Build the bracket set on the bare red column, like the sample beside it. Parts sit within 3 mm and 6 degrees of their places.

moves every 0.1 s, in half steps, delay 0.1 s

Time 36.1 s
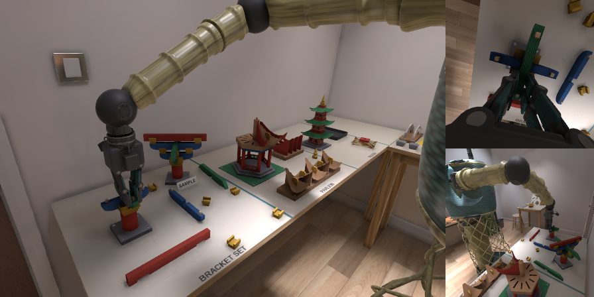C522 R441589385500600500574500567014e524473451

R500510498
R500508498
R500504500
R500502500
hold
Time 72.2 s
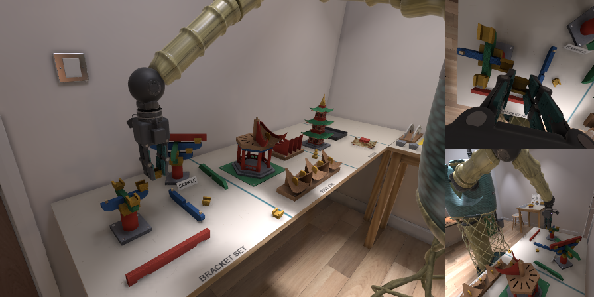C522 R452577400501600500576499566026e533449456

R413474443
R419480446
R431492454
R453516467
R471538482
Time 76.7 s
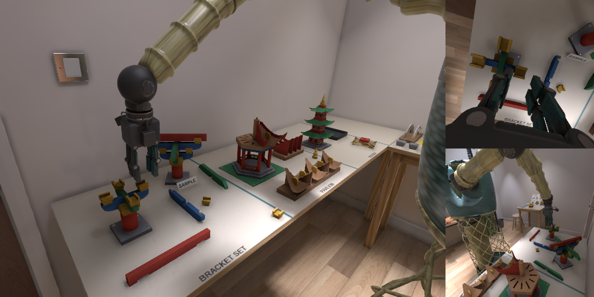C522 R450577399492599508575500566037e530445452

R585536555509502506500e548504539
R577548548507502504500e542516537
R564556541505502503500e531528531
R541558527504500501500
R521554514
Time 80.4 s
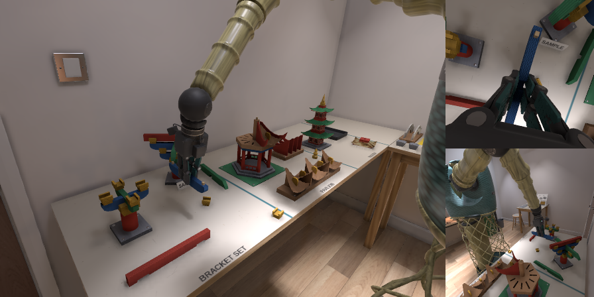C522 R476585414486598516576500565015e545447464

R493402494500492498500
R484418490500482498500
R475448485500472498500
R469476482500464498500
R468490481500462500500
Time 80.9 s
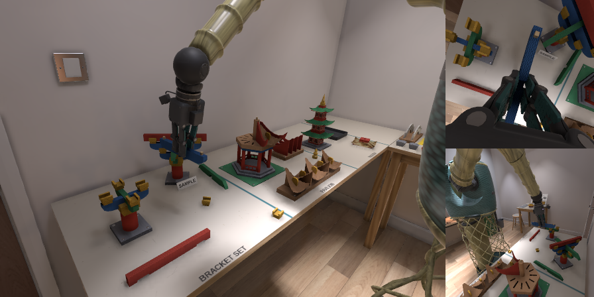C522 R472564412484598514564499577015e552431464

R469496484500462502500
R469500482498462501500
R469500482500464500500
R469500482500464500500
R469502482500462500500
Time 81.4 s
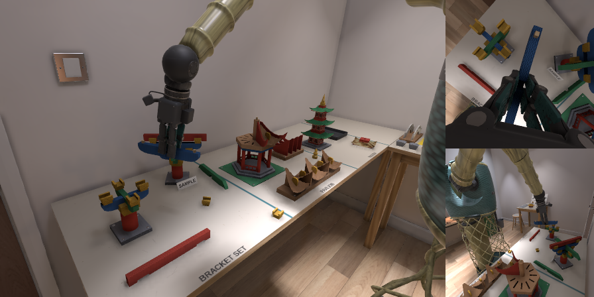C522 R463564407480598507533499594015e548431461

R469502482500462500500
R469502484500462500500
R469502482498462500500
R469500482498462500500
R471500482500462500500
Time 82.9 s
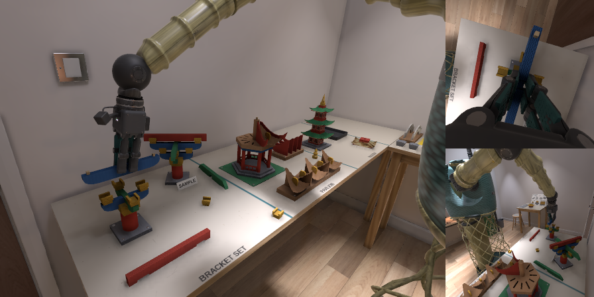C522 R438571392485598487435500576015e532447455

R497532497
R498520500
R500512498
R502508499
hold
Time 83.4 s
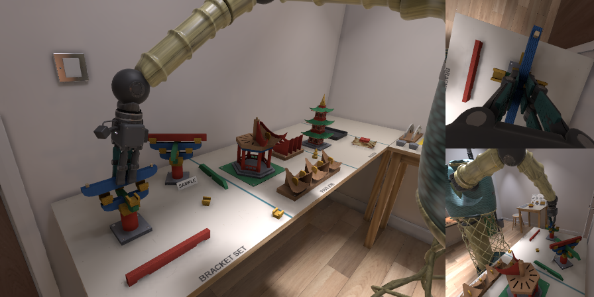C522 R437578392484598487433500575015e529453453

R500500500
hold
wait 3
R500508502
R499514504500498500500
R499516504
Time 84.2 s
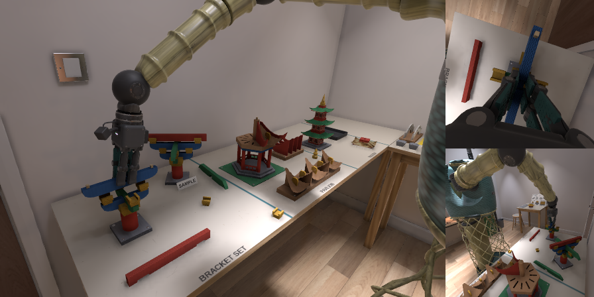C522 R437579392484598487433500575015e529454453

R500512502
R500510500
R500510498
R499510498
hold
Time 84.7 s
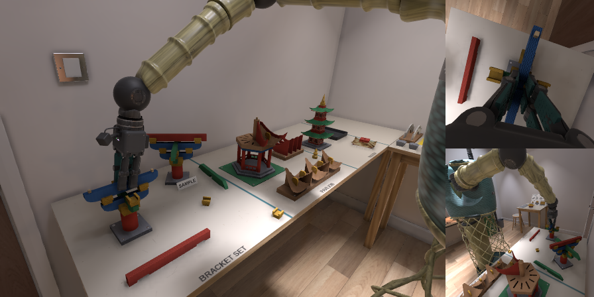C522 R437583393485598486433500574015e528456453

R500502500
hold
hold
R500502500500500500510
hold
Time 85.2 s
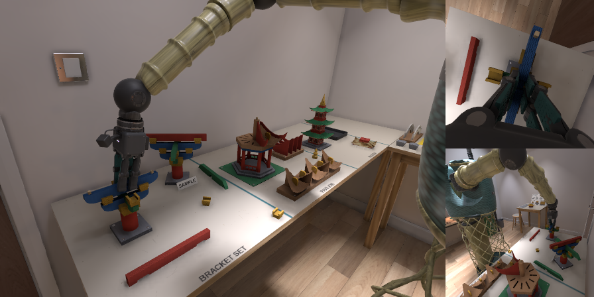C522 R436583393484598486433500574015e528457453

hold
hold
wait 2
R500476498
R500450500
R505430503500504500500
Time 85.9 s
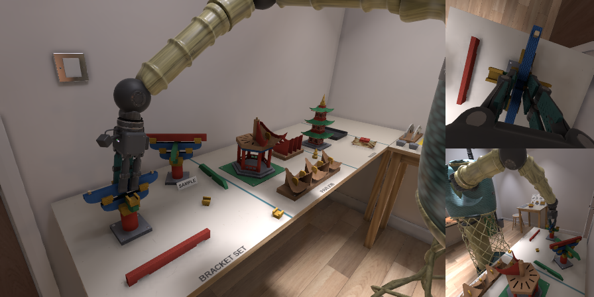C522 R436582393484598486433500574025e529456453

R514426510500510500503
R523442522500520500500
R535468534498530501504
R541484541497534503500
R543492544499536504500
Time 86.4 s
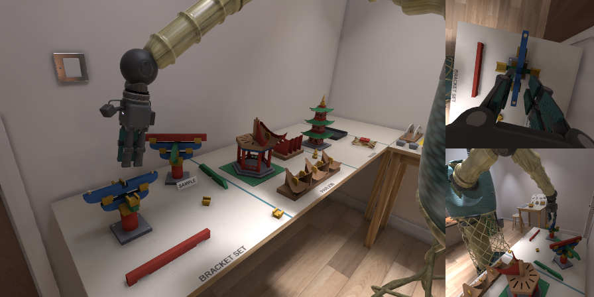C522 R441566397481598488445500583029e538444458

R543494542500536502500
R542496539500536502504
R542496539500534502500
R543496542499534504500e546490524
R543494544499536504500e547492524
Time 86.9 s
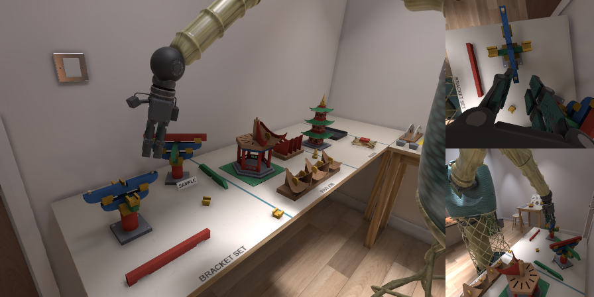C522 R453565409475597494476500597033e550437464

R543496544500536502500e544492521
R541496541501536502500e544494521
R544496540501536502500e543496519
R545496542501536502500e547498520
R543496542501536504500
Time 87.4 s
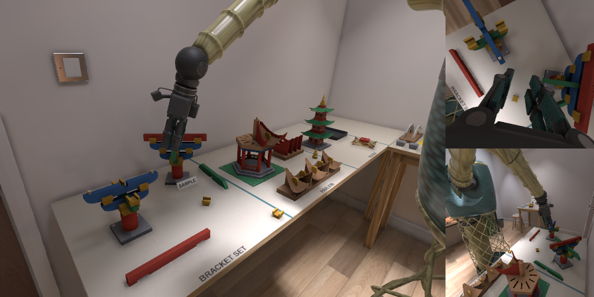C522 R465563422471596503510500599033e563435471

R541496541501536504500
R541496541501536502500
R543496542503534503500
R543496542503534503500
R543496542501536502500
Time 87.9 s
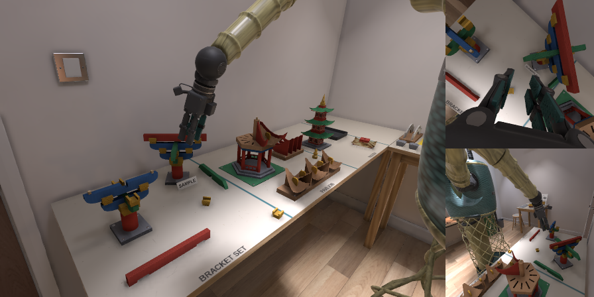C522 R477562434471595514543500590033e577437477

R543496542502536500500
R543496542504536501500
R544496540503536503500
R547498543503536503500
R550502548504534501500
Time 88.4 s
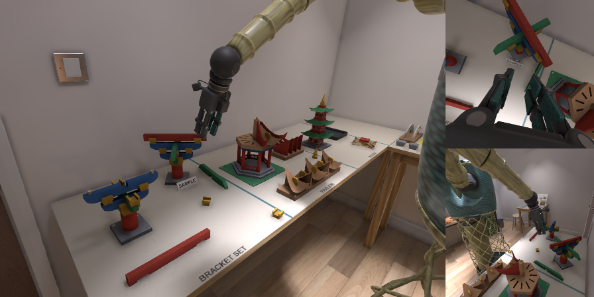C522 R489561446475594525571500570033e590439481

R546514545504528501500
R542530539502520500500
R527558525502510500500
R514582512e480542507
R503594503
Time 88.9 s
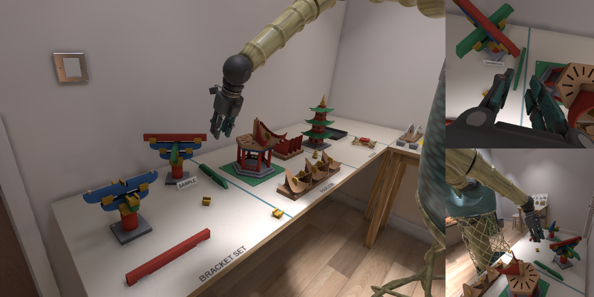C522 R501569457480593532585500552033e599445484

R500590500
R500578498500500500500
R500560498
R500544498
R500532498
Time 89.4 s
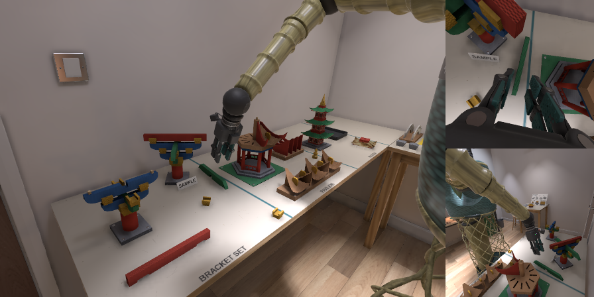C522 R501592458481593532585500552033e588456484

R500520498
R499512498
R499506498
hold
hold
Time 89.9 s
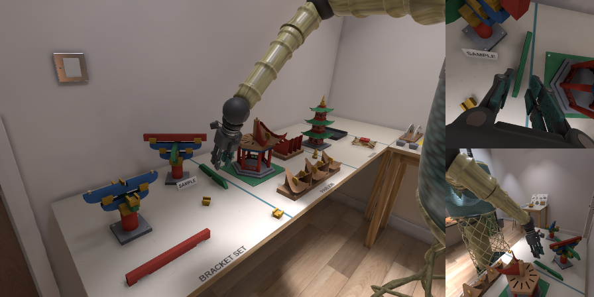C522 R501597458481593532585500552033e585459484

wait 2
R501528502500496500500
R501556504500494500500
R500566506
R499560504500498500500
R500546500
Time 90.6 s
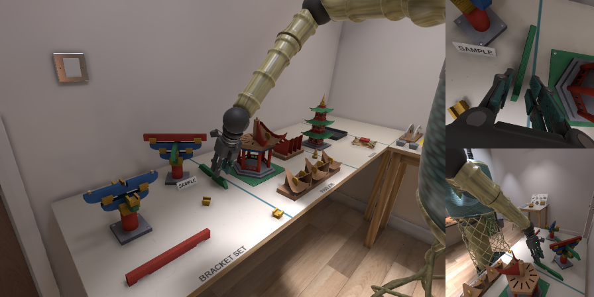C522 R501607458480593532584500554033e581464483

R500530498
R500514498
R500502498
hold
R500498498500500500478
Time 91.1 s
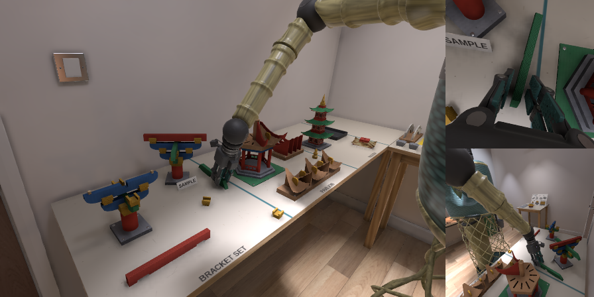C522 R501615459480593532584500555033e578469483

hold
hold
R500500500
hold
hold
R500476500
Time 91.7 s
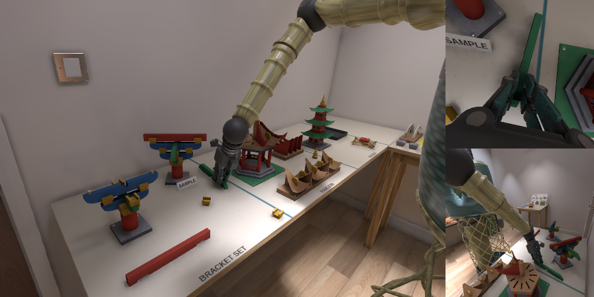C522 R501615459480593531584500555015e578469483

R500448498
R500420498
R500402498
R498394500
R498394500
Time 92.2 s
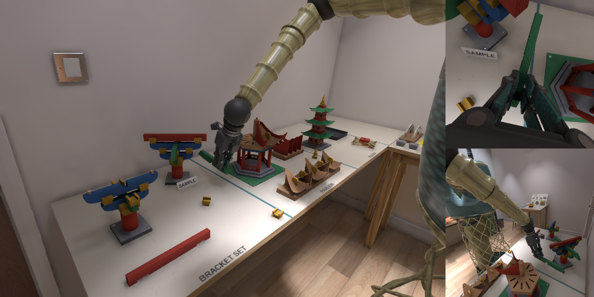C522 R501596459479593531584500555015e586460484

R498392500
R500392498
R500390498
R497394497
R492410490
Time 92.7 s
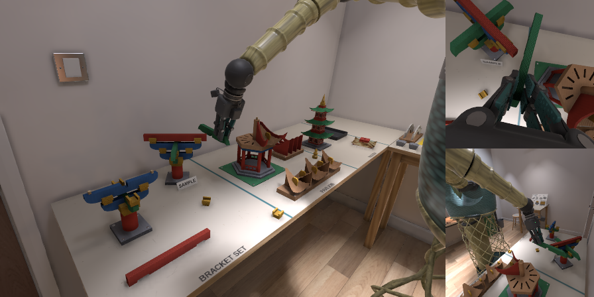C522 R501566458479593531584500555015e601445485

R483430477
R468460457500498498500
R450486436500496498500
R440504421500494500500
R437510414500494500500e395492474
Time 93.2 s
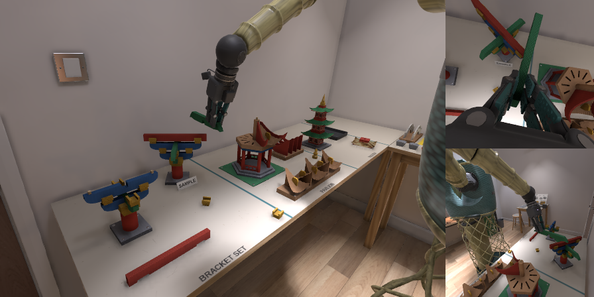C522 R493554447479593531583499556015e595436481

R440510413500494502500
R440510413500494502500
R440510413
R438512412500496500500
R435512413500494500500
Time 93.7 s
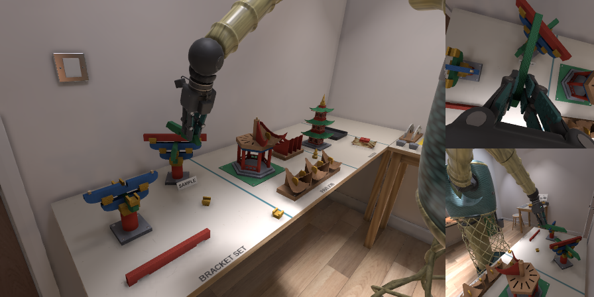C522 R476557423478593531580499560015e565434471

R438510412498494501500
R440510413498494501500
R441510415500494502500
R439512414500494500500
R437512414500494500500
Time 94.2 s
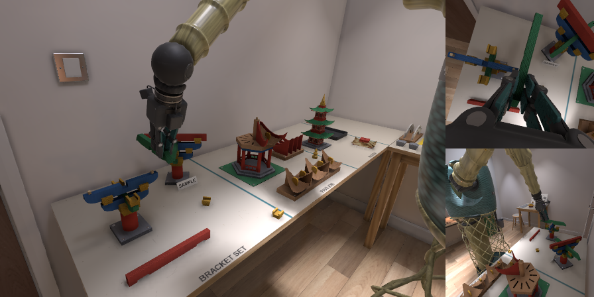C522 R459560399476593529577499564015e539435456

R442518419
R452524430500498502500
R469540453500498502500
R483548477
R494544492
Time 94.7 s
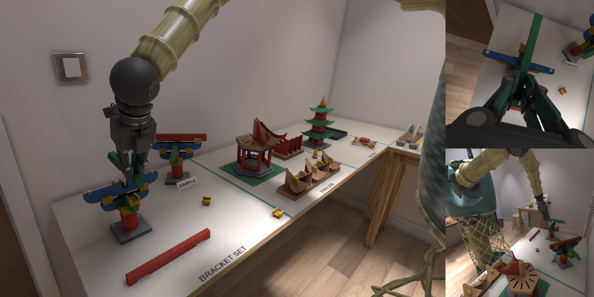C522 R446568381476593529575499566015e520441441

R499532498
R500520498
R500512500
R502506500
R502504500
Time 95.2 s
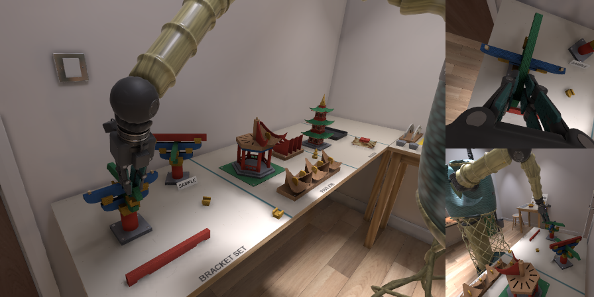C522 R446575380475593528575500566015e517447439

hold
R500500500
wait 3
R502506499500498500500
R505510497500496500500e501512504
R503512497
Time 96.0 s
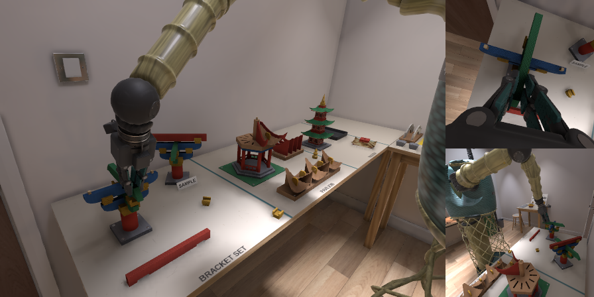C522 R446576380475593528575500567015e517447439

R500512500
R500512500
R500510498
R500510498
R500512500
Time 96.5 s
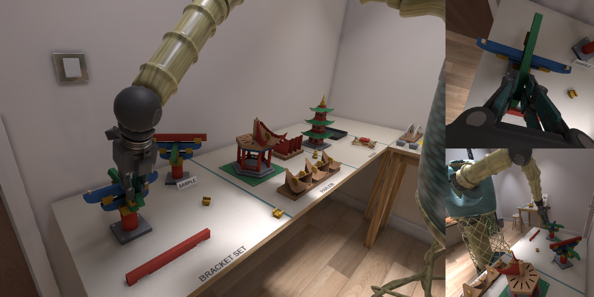C522 R446579380475593528574500568015e517450439

R500510500
hold
hold
R500500500
hold
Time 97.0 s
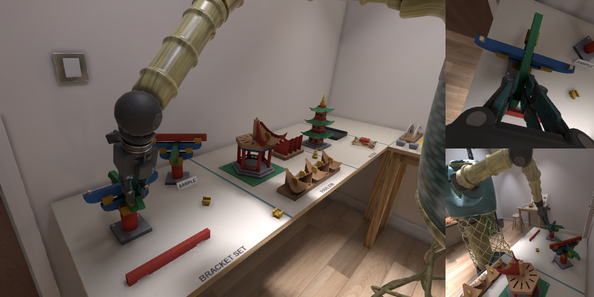C522 R446581380475593528574500568015e516452439

hold
R500500498500500500510
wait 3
R500500500
hold
hold
R500474500
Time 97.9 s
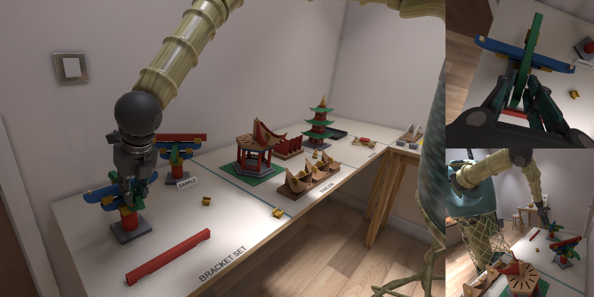C522 R446582380475593528574500568025e516452439

R502450500
R512438501
R523442506499500498505
R548468514495498495500
R573498522493498494509
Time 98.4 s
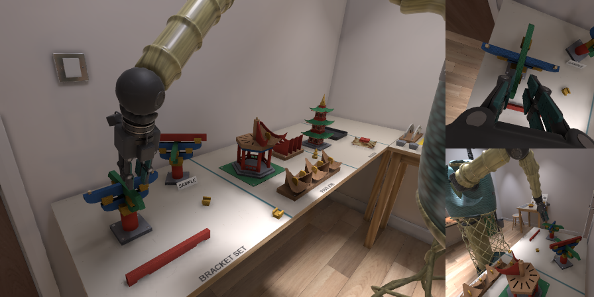C522 R449570380475593527574500568025e521443442

R588516526493498494500
R598524529492496492504
R602528528490496489500
R602528530492498490504
R600528529492498492500
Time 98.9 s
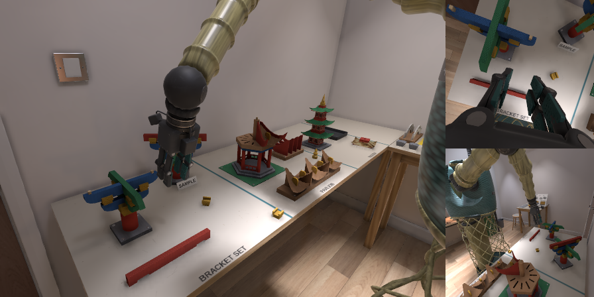C522 R473573388481596519571500570038e536443456

R602528530492496492505
R602528530492496490500
R600528527492498490500
R602528528492498490500
R600526529492496490500
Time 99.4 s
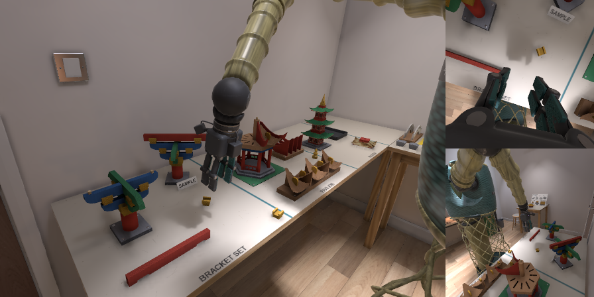C522 R501581396488599511569500572047e555447470

R600526529492496490500e586524542
R600526529492498492500e591522540
R602528528492498492500e591520533
R600528527492498490500e592520529
R593532525494498492500e585522523
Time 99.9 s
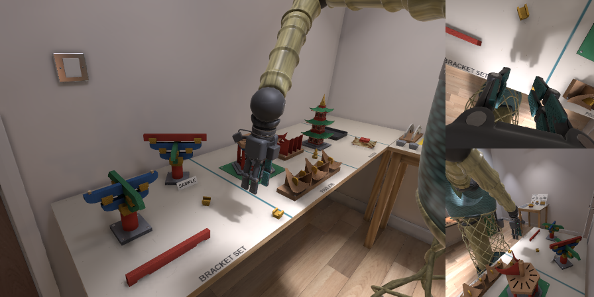C522 R529589405495600503567501574047e579453482

R580540524497498495500e570528518
R552546515
R527550507
R510544502500500498500
R502532500
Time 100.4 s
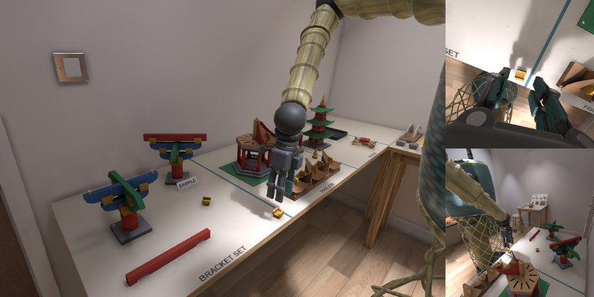C522 R548600410499600500566500575047e594461486

R500520498
R500512498
R500506500
hold
R499502498
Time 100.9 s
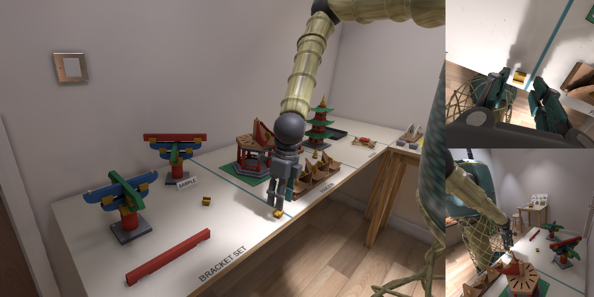C522 R548606411500600500566500575047e591465486

hold
R500500500
hold
hold
hold
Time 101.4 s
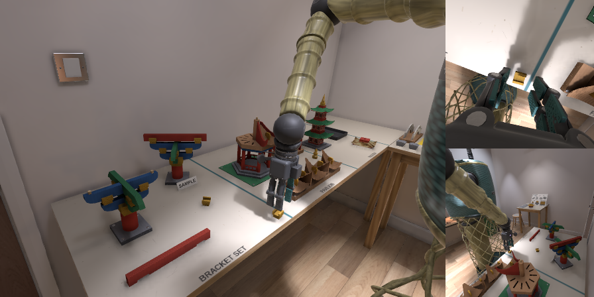C522 R548606411500600500566500575047e591465486

R502516499
R505534497
R502540499
R500536498498502500500
R500528498
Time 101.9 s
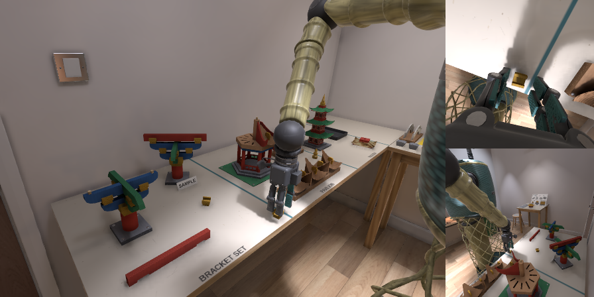C522 R548612410500600500566500575047e588469485

R500518498
R500508498
R500502500
hold
R500500500502500500475
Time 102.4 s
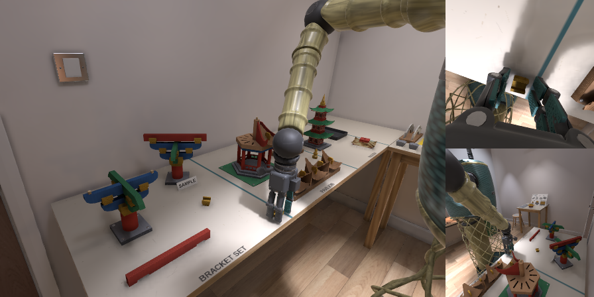C522 R549617410500600500567500574047e586473485

hold
hold
hold
hold
hold
R496474499
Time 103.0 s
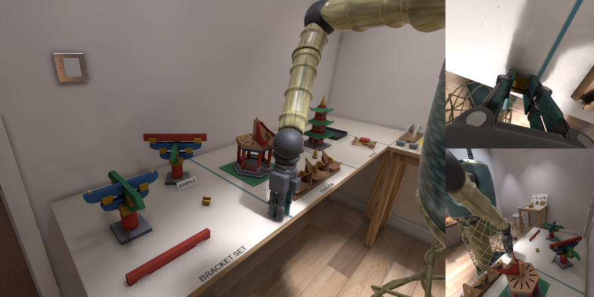C522 R549617410500600500567500574026e586473485

R488448497
R468436496
R443434496500502498500
R419438496
R404448494500502500500
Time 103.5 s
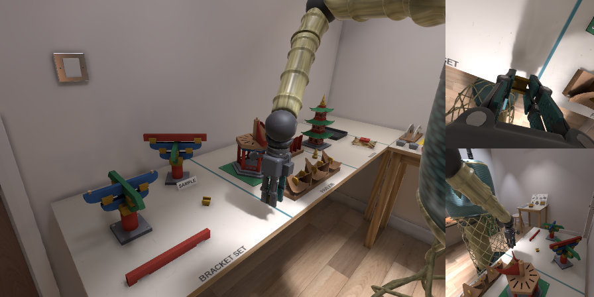C522 R539602410500600500567500574027e585463484

R400452495500504500500
R403452494500504500500
R403452494500504500500
R400450495e454468476
R400450495500504502500e460472478
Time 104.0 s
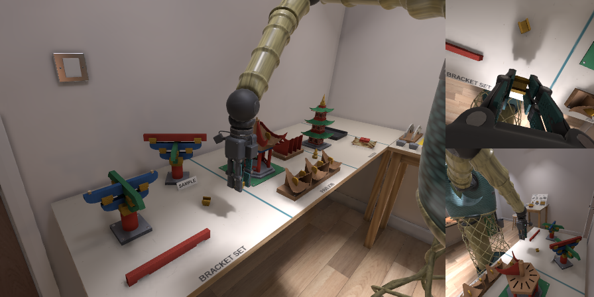C522 R512589408501600500570499572027e569450477

R402452496500504502500
R403452494
R403452494500502500500
R402450496500504500500
R402452496500504502500
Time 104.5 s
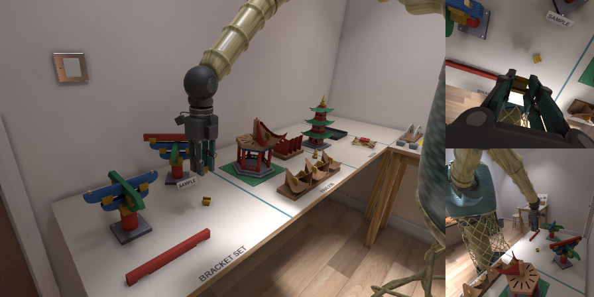C522 R485575407501600500572500570027e556442470

R403452494500504502500
R403454494
R408460495502502500500e456498470
R419470496
R441500497500502502500
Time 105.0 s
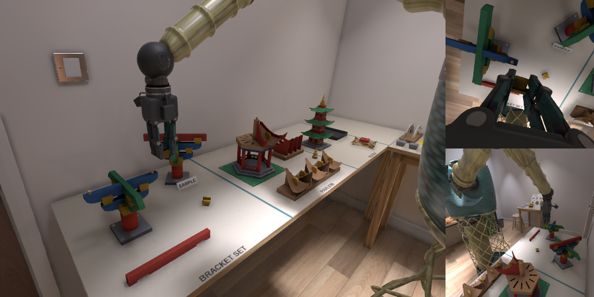C522 R458563405501600500574500568027e544439461

R465530499
R484540498
R494534499
R500522498
R502512499
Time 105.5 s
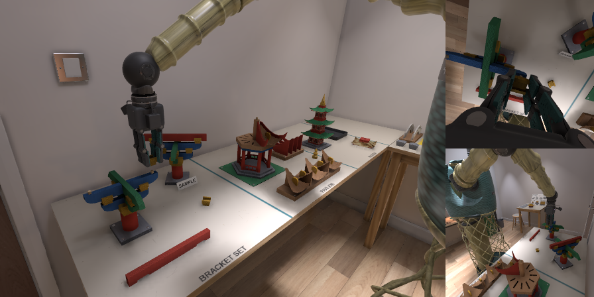C522 R451570405500600499574500567027e537445457

hold
R500504500
hold
hold
hold
